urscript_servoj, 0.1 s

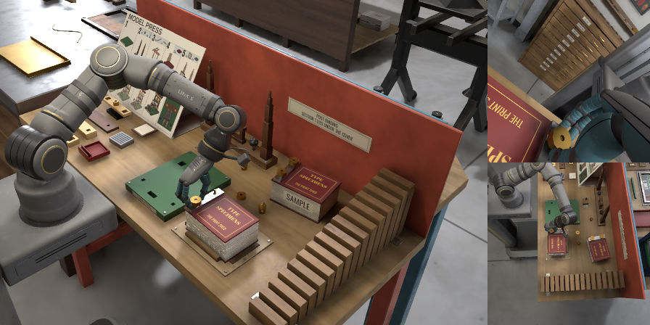R joints -16 59 -74 95 28 94 125, 313 -235 979, 0 0 -100, -98 20 0, 21, tips 11 21 104, 18 56 105, 3 53 104. Torso joints 592. Base. Camera -235 -949 1765, 56 57 -60, 72 -69 3
servoj([-0.2728, 1.0381, -1.2866, 1.6549, 0.4967, 1.6481, 2.1744])
rq_move(189)
set_thumb([0.011, 0.021, 0.104])
set_index([0.018, 0.056, 0.105])
set_middle([0.003, 0.053, 0.104])
set_torso([0.592])
set_base([0.000, 0.000, 0.0000])

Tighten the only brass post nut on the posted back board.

servoj([-0.2722, 1.0379, -1.2865, 1.6550, 0.4970, 1.6473, 2.1742])
rq_move(177)
set_thumb([0.012, 0.019, 0.104])
set_index([0.018, 0.059, 0.105])
set_middle([0.003, 0.055, 0.104])
set_base([0.000, 0.000, 0.0001])
